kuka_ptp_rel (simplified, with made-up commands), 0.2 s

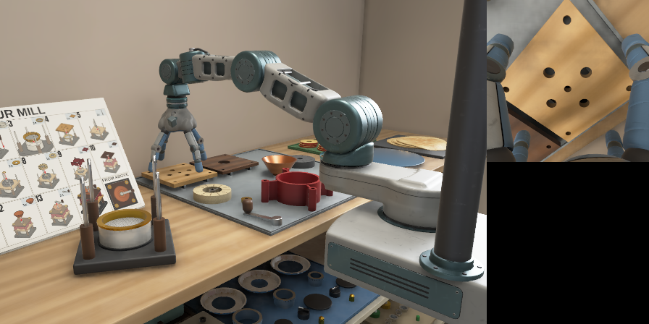R joints -4 -1 60 39 -1 81 6, 758 54 65, 0 0 -100, 100 -1 0, 160, tips 0 -93 157, 93 0 158, 0 93 158, -93 0 157. Torso joints 586. Base. Camera -265 817 397, 68 -69 -26, -71 -70 0

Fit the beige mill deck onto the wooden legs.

PTP_REL {A1 -0.04, A2 -0.14, A3 0.71, A4 2.50, A5 0.15, A6 -3.24, A7 0.02}
